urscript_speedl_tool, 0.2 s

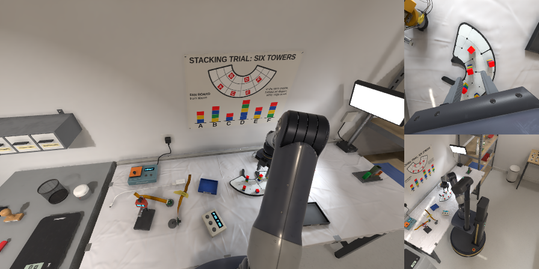R 323 667 533, 0 100 1, 58 1 -81, 44. Base. Head -8 38. Camera 758, 0 62 79, 100 0 0

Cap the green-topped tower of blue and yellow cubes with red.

speedl(in_tool([-0.036, 0.044, -0.115, 0.00, 0.00, -0.62]), a=5)
rq_move(71)
set_base([0.000, 0.000, 0.00])
set_head([0.00, 0.00])
